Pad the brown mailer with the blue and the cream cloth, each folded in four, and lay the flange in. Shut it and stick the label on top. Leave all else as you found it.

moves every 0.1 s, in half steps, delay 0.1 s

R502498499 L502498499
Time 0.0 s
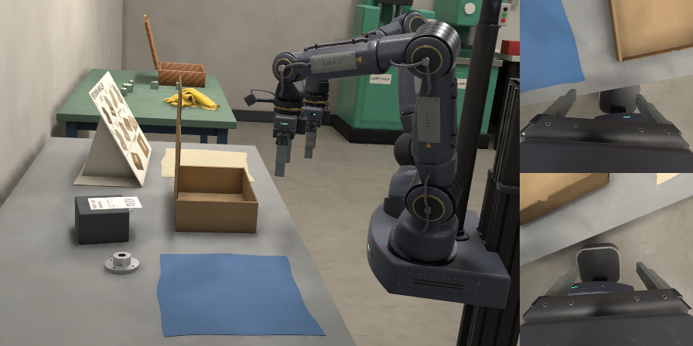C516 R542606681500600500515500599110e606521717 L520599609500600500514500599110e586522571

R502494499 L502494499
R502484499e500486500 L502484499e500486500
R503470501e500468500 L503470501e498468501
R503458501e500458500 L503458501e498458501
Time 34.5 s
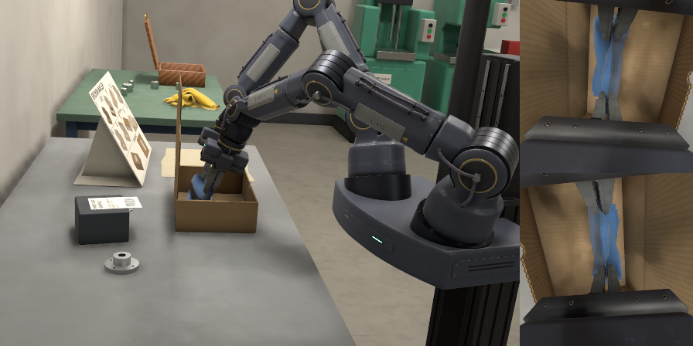C516 R475629665472594482406470487005e534509681 L479629640468594510594530513004e538541576

R547538505503500487500 L549538504503500487500
R545532504502500490500 L545532504502500490500
R533522503501500493500 L532522502501500493500
R521514502 L521514502
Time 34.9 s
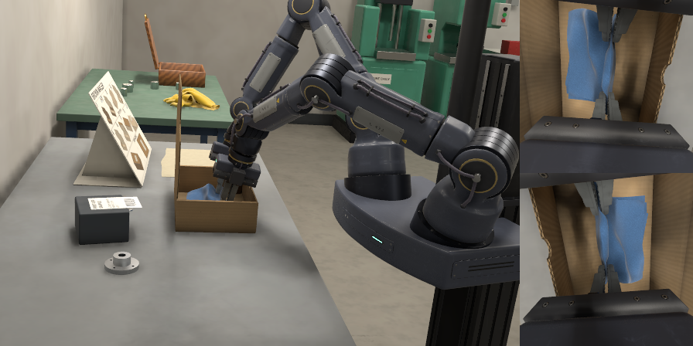C516 R485637666480596483403478487005e532511682 L488638641477597511597522514004e538543576

R511506499501500497500 L512506501
hold
R502498499
hold
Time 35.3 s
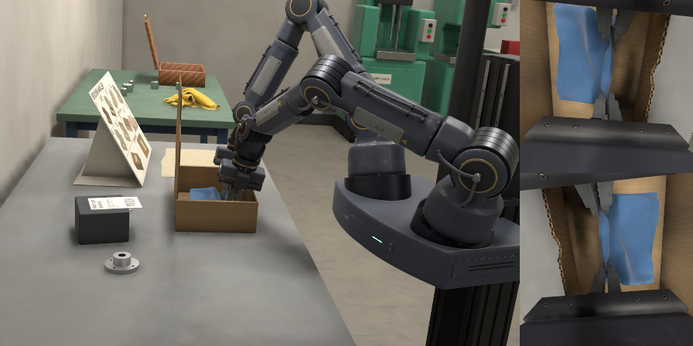C516 R486639667482597484403479486005e531511682 L490639641478597511597521513004e538543576

hold
hold
R502498499500500500528 L502498499500500500529
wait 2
L504498498
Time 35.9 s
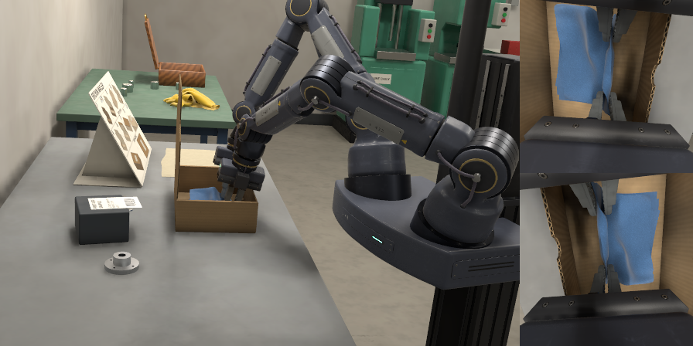C516 R486639667482597483403479487008e531511682 L490639641478597511597521513027e538543576

hold
hold
hold
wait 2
R504498498 L504498498501500497500
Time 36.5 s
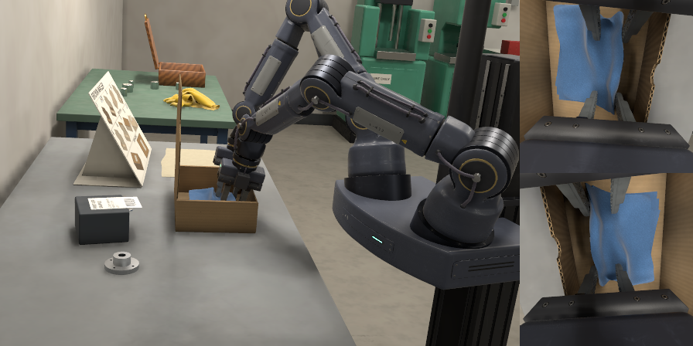C516 R486639667482597483403480487033e531512682 L490639641478597511597521513033e538543576

R506496499501500497500 L504496500
R507494501502500495500 L506494499502500495500
R509488500501500493500 L509488500502500490500
R511482499501500488500 L512484501500500487500
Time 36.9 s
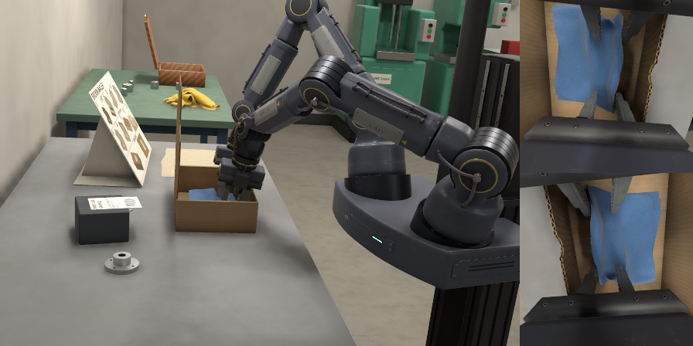C516 R487638667485598484402483486033e531511681 L491638641482598512598516514033e537543575

R513470500503500483500 L514470502502500486500e491508487
R512454501503500483500 L513454500503500483500
R510438497502500486500 L508438494503498485500
R507428492503502487500 L507428487502496486500
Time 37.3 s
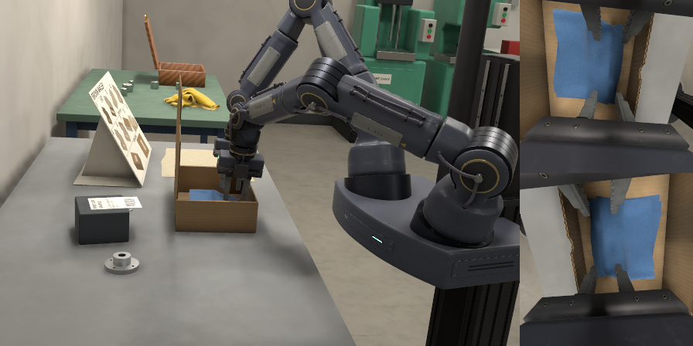C516 R489629667497599485401495486033e535505676 L493629641494599513599504514033e536543571

R505428479502508490500 L505426470502488490500
R506436463501514493500 L506436445499478494500
R508452444503522496500 L510452419498466496500
R513472428504528498500 L514474396498456496500
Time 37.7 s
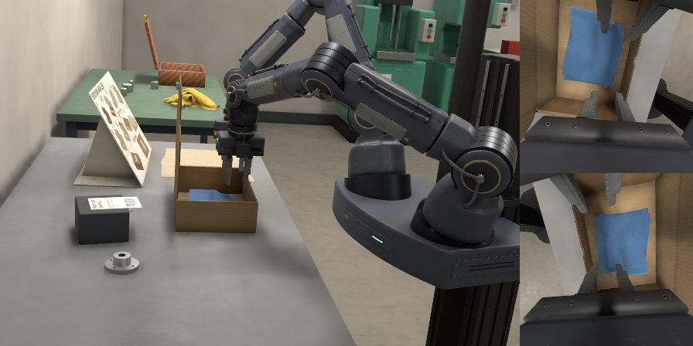C516 R490616660500599487400500496033e542498670 L494616631497599513596499530033e538532561

R516488422504532498500 L517488384500450496500
R518494417504534498500 L518494376497448495500
R517496415504534498500 L519496374497446495500e528454418
R519496414504534498500 L520496373497446495500
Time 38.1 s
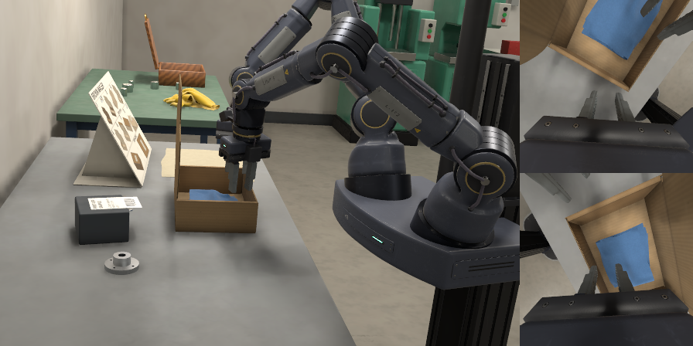C516 R494614642499600490402501520033e542496665 L498614605496599510577497563033e543520544

R518496417504534498500 L519496375498448496500
R519496418501534497500 L520496377498448496500
R518496417501536497500 L521496375497448495500
R520496416504536498500 L521496375497448495500
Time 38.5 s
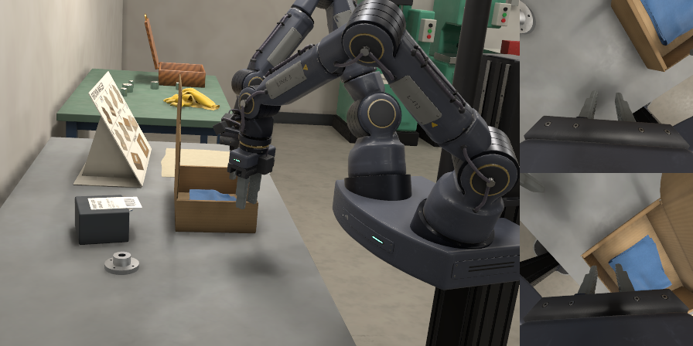C516 R497614625499600493410502544033e540495658 L502614578495600507547496588033e552511530

R520496416504534498500 L519496375497448495500
R520496416504534498500 L519494375497448495500
R519496418504534498500 L520494377496448497500
R518496417504534498500 L520496377496448497500e542486454
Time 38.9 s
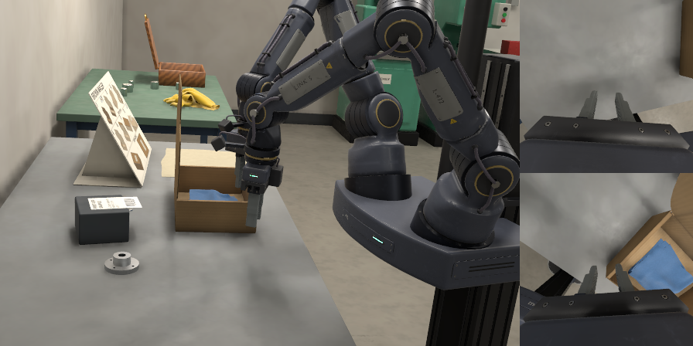C516 R501613607499600497424501565033e536495648 L506613551496600504509496599033e562506519

R518496417502534499500 L520496377497448495500
R519496418502534499500 L520496377497448495500
R517496424502532499500 L520496384498450496500
R516496434501528497500 L518498403496458497500
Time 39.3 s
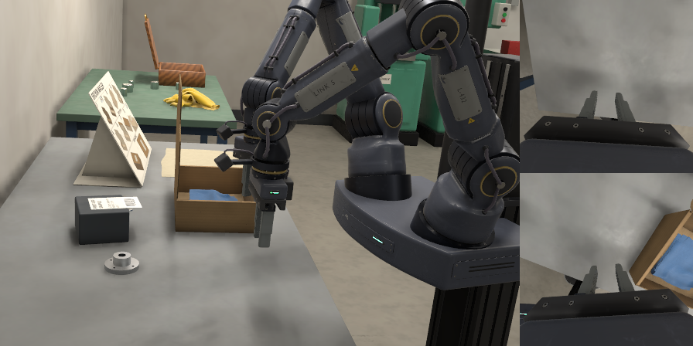C516 R505612589499600499442500582033e534496635 L510612525498600502471498596033e570504511

R512496449501522497500 L513498424496468497500
R510498466502514499500 L508496449499478498500
R506498481500508500500 L505496470499486498500
L503498489
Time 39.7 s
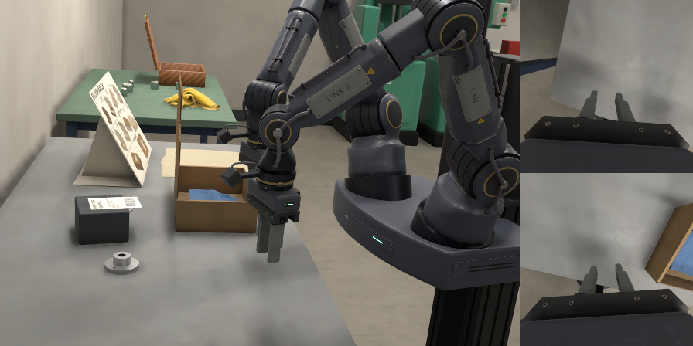C516 R507612581500600501453499588033e533497628 L512612513500600501454499589033e573504508

hold
R501500502500500500500
hold
hold
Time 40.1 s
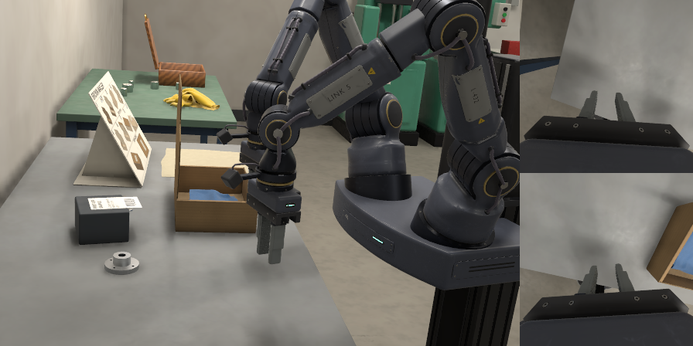C516 R507612581500600500453500588033e533497628 L512612513500600500453500589033e573504508

hold
R499498503 L501498506
hold
hold
hold
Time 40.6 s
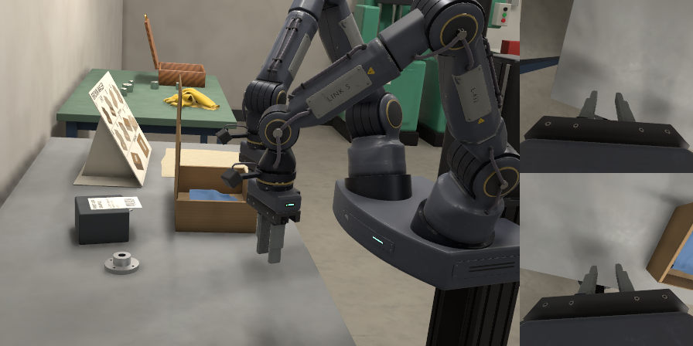C516 R506612581500600500453500588033e533497628 L512612513500600500454500589033e573504508

hold
B500496498
B500490495
B499482492
R501500506 B499474489
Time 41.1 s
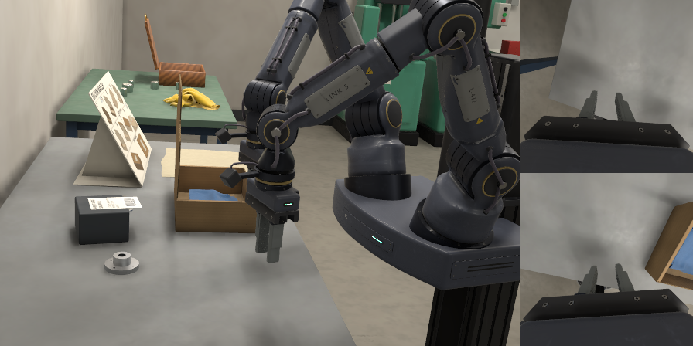C516 R505612584500600501454499589033e532497633 L510612516500600500454500589033e570504513

B499468486
B499461482
B498455479
B498448477
